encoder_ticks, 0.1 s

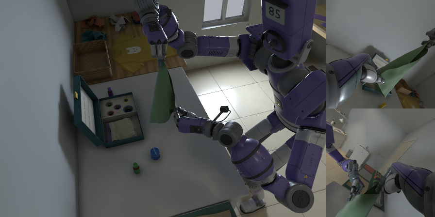R joints 120 18 -22 65 98 -102 -35, 548 -59 464, 6 41 -91, 0 91 41, 0, tips 6 50 121, 19 38 121, 6 46 62, -11 43 56. L joints 65 41 -31 128 50 -44 95, 510 7 283, 8 -97 -22, -100 -8 -1, 0, tips 15 -43 126, 16 -55 126, 6 -45 63, -10 -43 56. Torso joints 369. Base. Camera 711 624 971, -15 -68 -72, -96 27 -5
3411,2250,1797,2788,3164,889,1653,0,6,50,121,19,38,121,6,46,62,-11,43,56,2790,2515,1699,3506,2613,1543,3124,0,15,-43,126,16,-55,126,6,-45,63,-10,-43,56,369,0,0,2048

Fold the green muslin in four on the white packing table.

3392,2263,1802,2822,3162,894,1655,0,16,59,120,20,34,119,6,45,63,-11,43,56,2859,2571,1684,3487,2726,1512,3056,0,16,-63,119,19,-37,119,6,-45,63,-10,-43,56,369,0,0,2048
